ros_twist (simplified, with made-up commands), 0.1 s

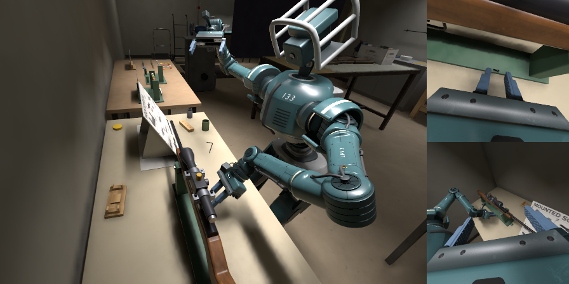R 343 -219 472, 46 81 -36, 85 -52 -8, 110. L 429 176 70, 67 0 -74, 0 -100 0, 30. Base. Camera 622 625 629, -31 -77 -55, -94 33 7

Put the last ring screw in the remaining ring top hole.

right_twist: {linear: {x: 0.000, y: 0.000, z: 0.000}, angular: {x: 0.00, y: 0.00, z: 0.00}}
right_gripper: {position: 0.110}
left_twist: {linear: {x: 0.052, y: 0.008, z: -0.076}, angular: {x: -0.03, y: -0.03, z: -0.32}}
left_gripper: {position: 0.027}
cmd_vel: {linear: {x: 0.000, y: 0.000}, angular: {z: 0.00}}
